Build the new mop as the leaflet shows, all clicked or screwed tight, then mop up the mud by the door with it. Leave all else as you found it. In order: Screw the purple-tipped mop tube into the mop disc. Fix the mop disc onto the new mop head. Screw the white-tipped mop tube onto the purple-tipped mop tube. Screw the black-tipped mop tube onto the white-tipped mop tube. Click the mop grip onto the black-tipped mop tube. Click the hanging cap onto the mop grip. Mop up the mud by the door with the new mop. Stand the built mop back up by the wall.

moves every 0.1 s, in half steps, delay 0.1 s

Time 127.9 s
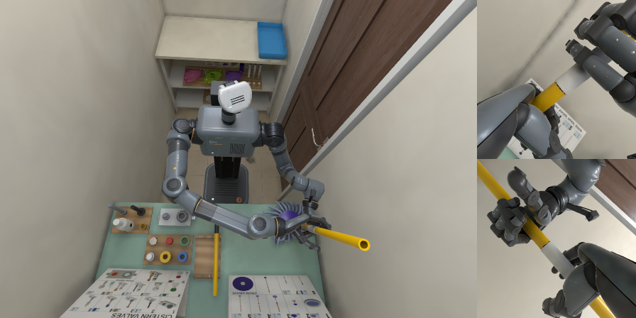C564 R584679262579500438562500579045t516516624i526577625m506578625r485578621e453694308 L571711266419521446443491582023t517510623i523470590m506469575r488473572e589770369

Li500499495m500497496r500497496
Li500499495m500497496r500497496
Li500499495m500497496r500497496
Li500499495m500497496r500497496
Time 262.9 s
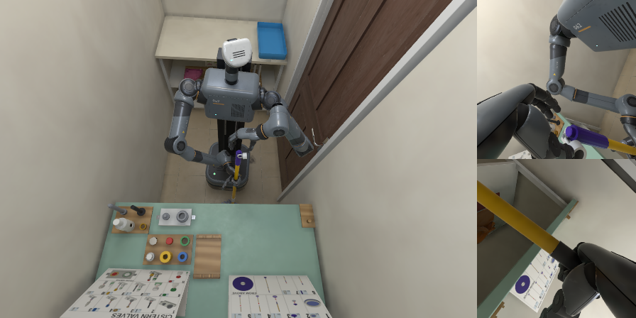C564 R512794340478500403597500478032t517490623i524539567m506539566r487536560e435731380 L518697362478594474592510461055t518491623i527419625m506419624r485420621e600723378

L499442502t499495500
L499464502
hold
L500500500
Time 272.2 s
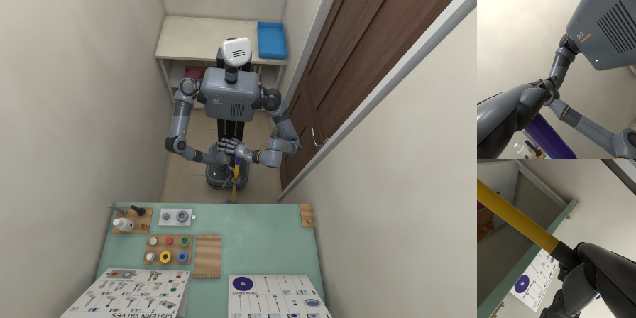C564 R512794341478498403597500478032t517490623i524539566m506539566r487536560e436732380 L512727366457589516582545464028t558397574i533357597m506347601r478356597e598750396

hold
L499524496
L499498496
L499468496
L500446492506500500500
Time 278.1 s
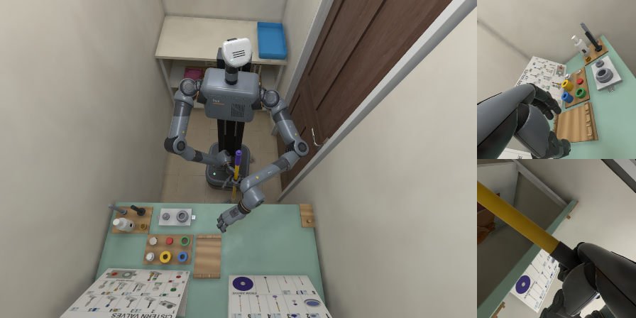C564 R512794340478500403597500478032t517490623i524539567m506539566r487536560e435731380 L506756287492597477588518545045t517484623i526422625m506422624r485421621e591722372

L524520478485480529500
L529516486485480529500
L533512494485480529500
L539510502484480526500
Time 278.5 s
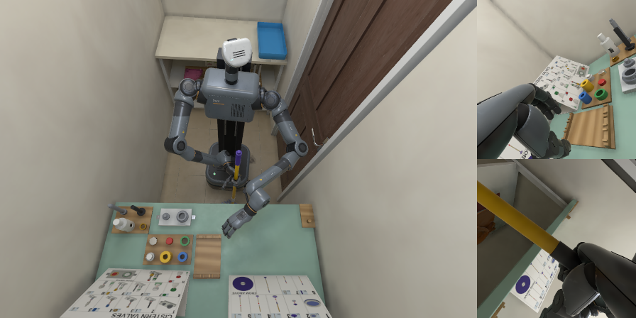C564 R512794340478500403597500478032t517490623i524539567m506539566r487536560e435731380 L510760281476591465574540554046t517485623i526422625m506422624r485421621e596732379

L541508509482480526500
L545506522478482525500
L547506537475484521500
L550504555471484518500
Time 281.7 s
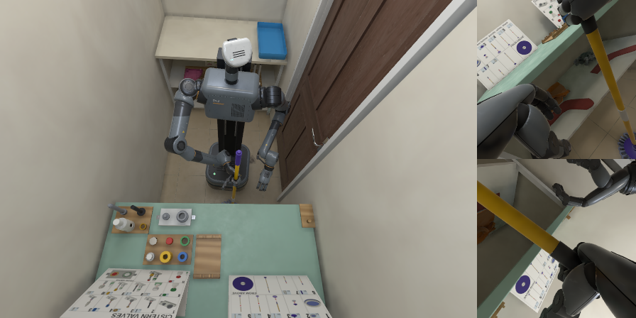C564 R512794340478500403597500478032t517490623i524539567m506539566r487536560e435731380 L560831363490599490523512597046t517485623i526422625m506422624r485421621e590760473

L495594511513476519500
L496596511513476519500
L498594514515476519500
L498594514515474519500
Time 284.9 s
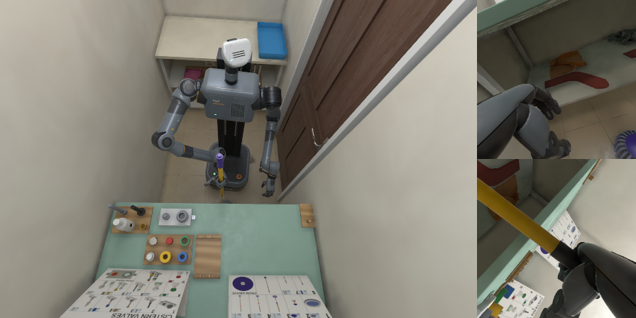C564 R480783337441505420581501441032t517490623i524540566m506539566r487536560e418727384 L573854360476597497483499598046t517485623i526422625m506422624r485421621e579769465

R414498513502532501500e461516532 L526438483493508488500
R415498512502532501500e460516536 L526438483491508487500
R415498512500534500500e460520542 L526438483491506487500
R412498513500532500500 L526436483493506488500
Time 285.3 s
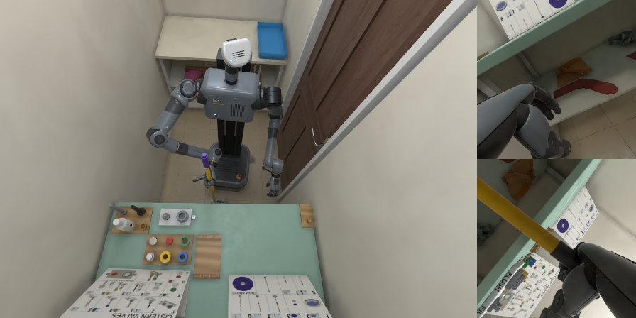C564 R463784340425505434566502425033t517490623i524540566m506539566r487536560e410730390 L579842356484599493488505599046t517485623i526422625m506422624r485421621e583767467

R412498513502532501500 L527436481493508488500
R415498512502532499500 L526438483493508488500
R415496510501532498500e474496523 L526438483493508488500
R413498511500532500500e475494521 L528436484494508486500e538482499
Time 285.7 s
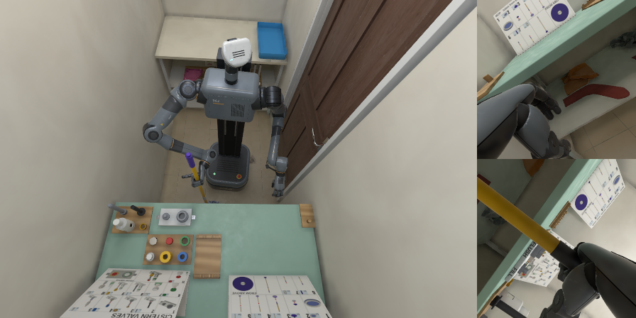C564 R441784343410504456544502410032t517490623i524540566m506539566r487536560e401731399 L585827352494599488495512599046t517485623i526422625m506422624r485421621e590763468

R419498511502530501500e476492522 L526440483493508488500
R450498508502520499500 L516462490
L505488497499502498500
hold
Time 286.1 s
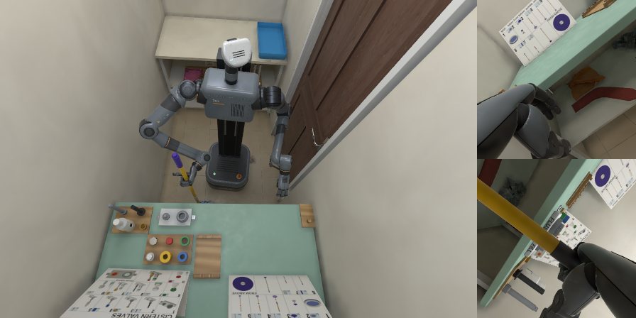C564 R430784345405504470530503405032t517490623i524540567m506539566r487536560e398730402 L589819349500599485500515599046t517485623i526422625m506422624r485421621e595760468

hold
R502498501499500498500 L500500500
hold
R499498502499500496500
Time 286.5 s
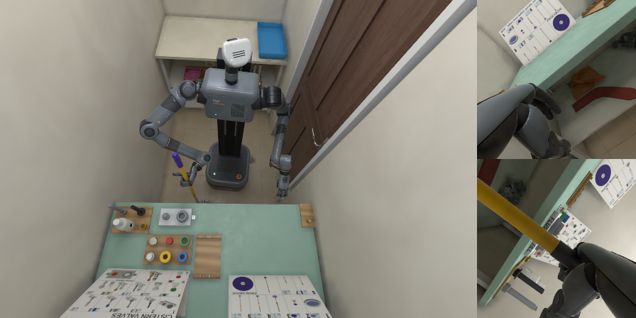C564 R430784345405503470530502405032t517490623i524539566m506539566r487536560e398730402 L589819349500599485500515599046t517485623i526422625m506422624r485421621e595761467

L502498501
hold
hold
hold
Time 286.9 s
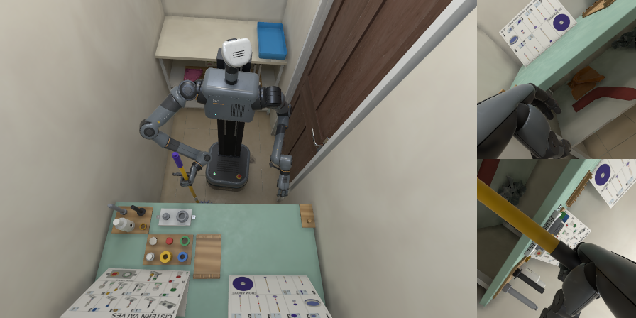C564 R430784345405504470530502405032t517490623i524540566m506539566r487536560e398730402 L589819349500599485500515599046t517485623i526422625m506422624r485421621e595760467

hold
hold
R500496500 L500502500
L500506500
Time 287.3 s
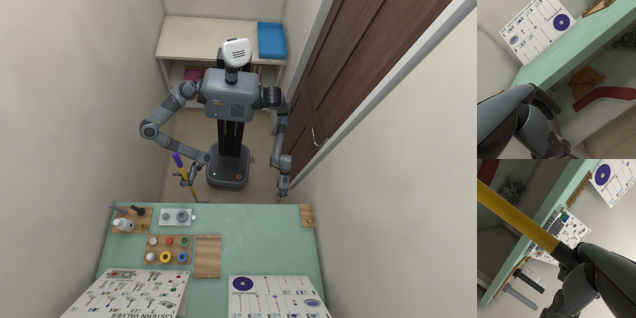C564 R430784345405504470530502405032t517490623i524540566m506539566r487536560e398730402 L589819349500599485500515599046t517485623i526422625m506422624r485421621e595761467

Re496502499 L500508500e498510501
L499510502e499514502
Re496506501 L501512502e501516502
Re495506503 L502514501e502516501
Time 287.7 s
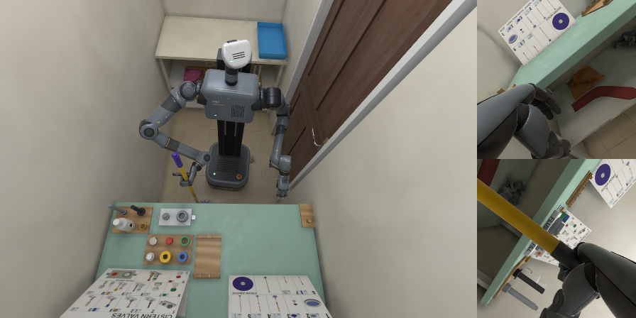C564 R430783345405504470530502405032t517490623i524540566m506539566r487536560e397731402 L589821349500599485500515599046t517485623i526422625m506422624r485421621e595763467

Re493510502 L500518500e500518500
Re493508502 L500522500e500522500
Re492510500 L500524500e499524502
Re491512501 L500526500e499526502
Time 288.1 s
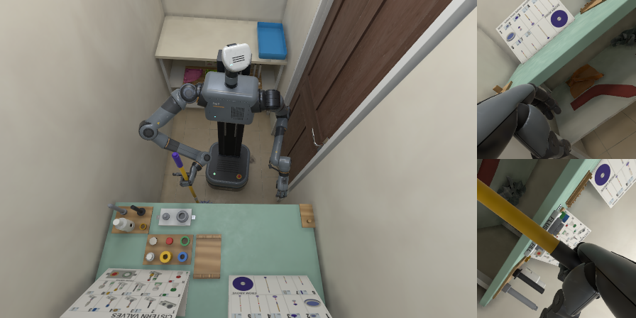C564 R430784345405504470530502405032t517490623i524540566m506539566r487536560e396733402 L589826349500599485500515599046t517485623i526422625m506422624r485421621e595768467

Re491514501 L500528500e499528502
Re491514501 L501530502e499530502
Re489514503 L501532502e501532502
Re491516503 L500534500e502536501
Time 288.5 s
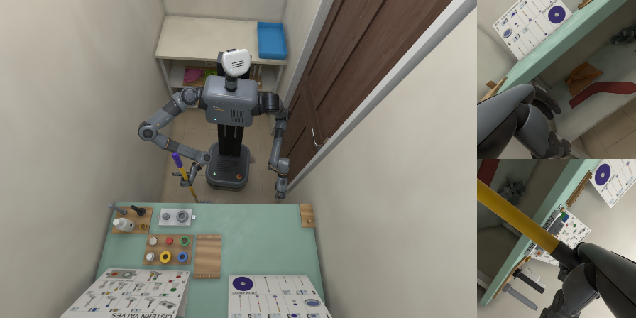C564 R430784345405504470530502405032t517490623i524540566m506539566r487536560e394735402 L589832349500599485500515599046t517485623i526422625m506422624r485421621e595772467

Re491518503 L500536500e500538500
Re491518503 L500538500e499538502
Re491518503 L500540500e499540502
Re491520503 L500540500e499542502
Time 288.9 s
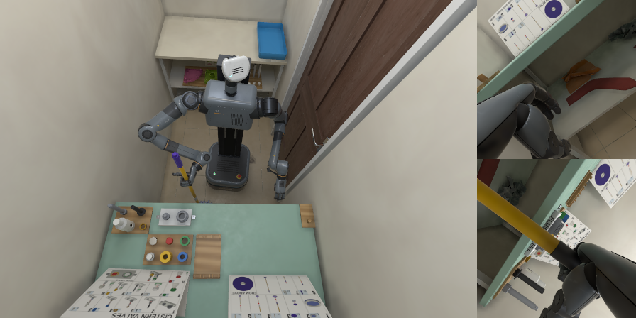C564 R430783345405504470530502405032t517490623i524540566m506539566r487536560e392740403 L589841349500599485500515599046t517485623i526422625m506422624r485421621e595783467

Re491520503 L500542500e499542502
Re491520503 L501542502e499540502
Re491518503 L501544502e499540502
Re492520506 L500546500e498542499
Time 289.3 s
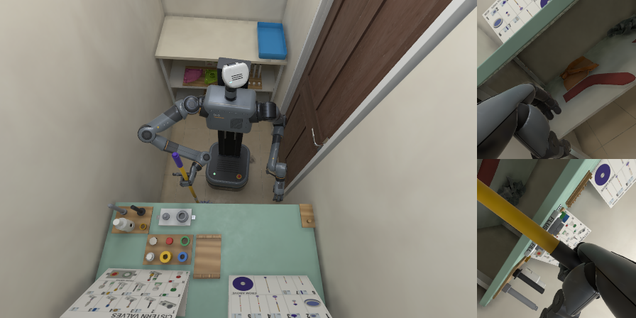C564 R430783345405504470530502405032t517490623i524540566m506539566r487536560e390745404 L589850349500599485500515599046t517485623i526422625m506422624r485421621e595792467

Re492522506 L500546500e498542499
R500496500e492520506 L500546500e498542499
Re494518506 L500544500e499542502
Re494520506 L500540500e499542502
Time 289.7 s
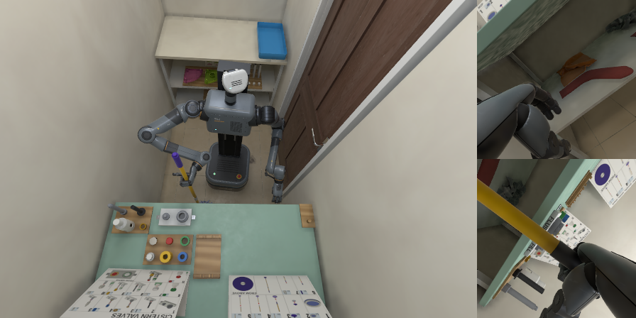C564 R430783345405504470530502405032t517490623i524540566m506539566r487536560e389749405 L589860349500599485500515599046t517485623i526422625m506422624r485421621e594801467

Re496520507 L499540502e499542502
Re496520507 L499542502e499542502
Re494520505 L500542500e500542500
Re496520507 L502542501e500542500
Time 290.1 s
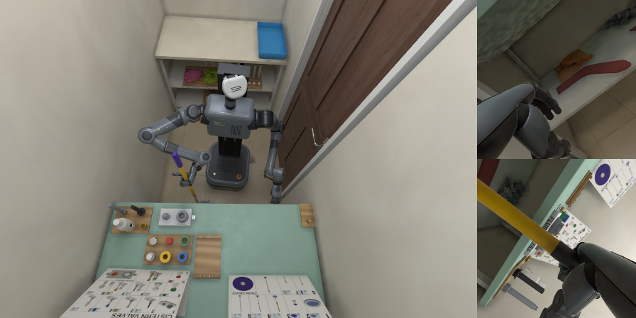C564 R430783345405504470530502405032t517490623i524540566m506539566r487536560e388754406 L589869349500599485500515599046t517485623i526422625m506422624r485421621e594810467

Re496522507 L502540501e502540501
Re494520506 L500540500e502540501
Re493532508 L500540500e500540500
Re493548510 L500538500e499540502
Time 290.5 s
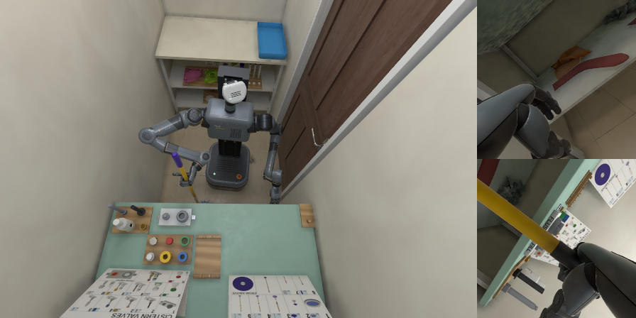C564 R430783345405504470530501405032t517490623i524540566m506539566r487536560e386759408 L589878349500599485500515599046t517485623i526422625m506422624r485421621e595819467

R502500501e495568511 L500538500e499540502
Re496586513 L499540502e499540502
Re498588512 L499540502e499540502
R499498502e502580507 L500538500e501540502
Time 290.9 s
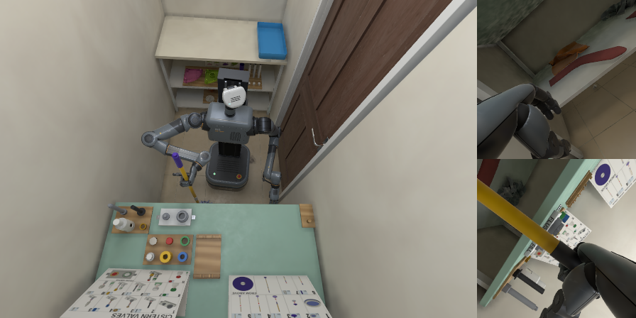C564 R430783345405504470530502405032t517490623i524540567m506539566r487536560e386776410 L589887349500599485500515599046t517485623i526422625m506422624r485421621e594828467

Re503570503 L500534500e502540501
Re505562497 L502532501e504538501
Re506556495 L502532501e503538503
Re506546494 L500530500e502534501
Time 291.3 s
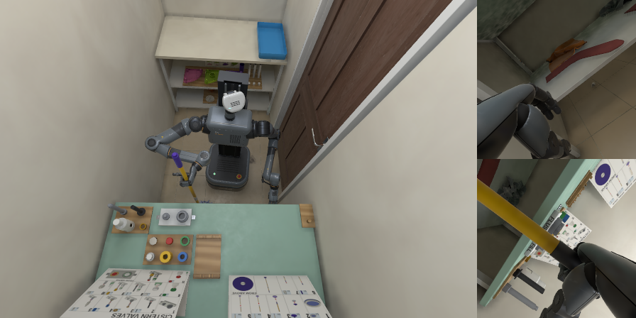C564 R430783345405504470530502405032t517490623i524540566m506539566r487536560e386787411 L589893349500599485500515599046t517485623i526422625m506422624r485421621e595834467

Re506536494 L500526500e500528500
Re504530493 L500524500e499524502
R499500502e504526493 L500522500e499522502
Re504522495 L500520500e499520502
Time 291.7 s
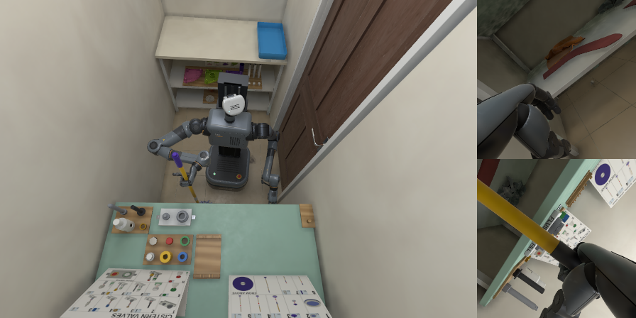C564 R430783345405504470530501405032t517490623i524540566m506539566r487536560e387795410 L589899349500599485500515599046t517485623i526422625m506422624r485421621e595840467

R502500501 L500516500e499516502
L500514500e499514502
L500512500e499510502
L500510500e499508502
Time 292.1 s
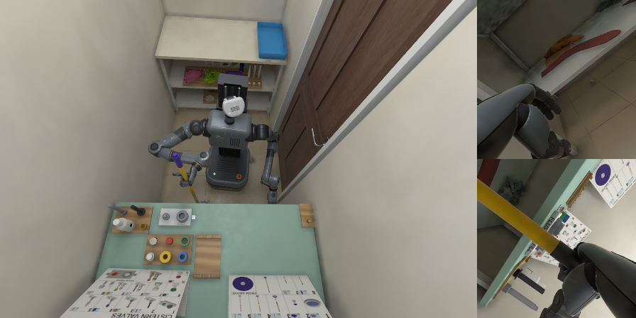C564 R430783345405504470530501405032t517490623i524540566m506539566r487536560e388799409 L589903349500599485500515599046t517485623i526422625m506422624r485421621e595845467

L500506500e499506502
Le499502502
hold
hold
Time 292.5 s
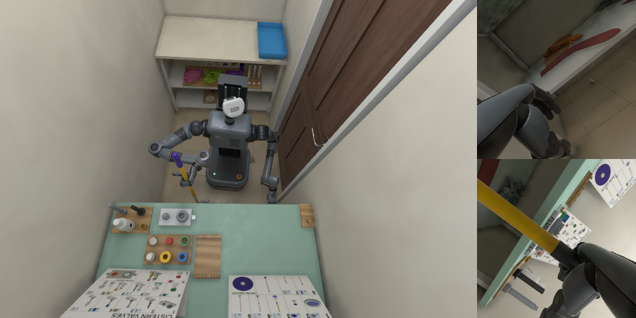C564 R430783345405504470530501405032t517490623i524540566m506539566r487536560e388799408 L589904349500599485500515599046t517485623i526422625m506422624r485421621e595845467

hold
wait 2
Re503508497 L499504502
L499508502
Re504510495 L500510500e502510501
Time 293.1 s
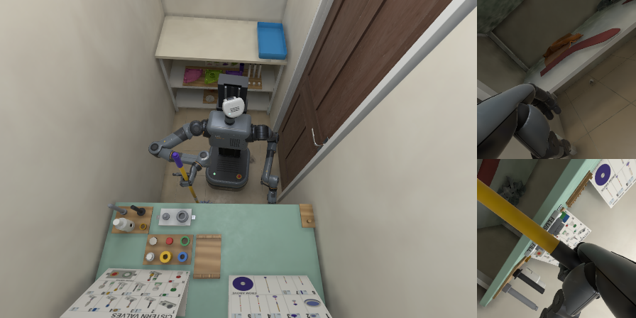C564 R430784345405504470530501405032t517490623i524540566m506539566r487536560e388800408 L589904349500599485500515599046t517485623i526422625m506422624r485421621e595846467

R499496502 L500510500e502512501
Re502512494 L502514501e501516502
Re504512493 L502516501e499518502
Re505514491 L500520500e500520500
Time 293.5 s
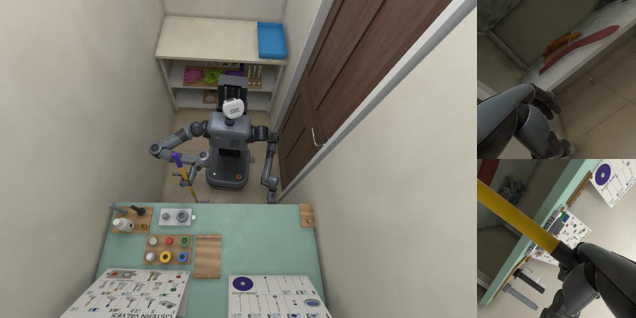C564 R430783345405504470530501405032t517490623i524540566m506539566r487536560e388802408 L589907349500599485500515599046t517485623i526422625m506422624r485421621e595848467

Re505516489 L500522500e500522500
Re503512490 L500526500e500526500
R501498498e500500494 L500528500e499528502
R501496498e497494495 L500528500e499530502
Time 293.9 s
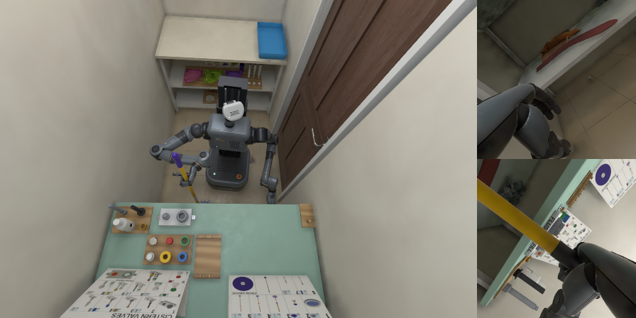C564 R430784345405504470530501405032t517490623i524540566m506539566r487536560e388804406 L589913349500599485500515599046t517485623i526422625m506422624r485421621e595855467

Re497494497 L500530500e499532502
Re498492499 L500534500e502534501
Re497488503 L500536500e502536501
Re499488504 L500538500e499538502
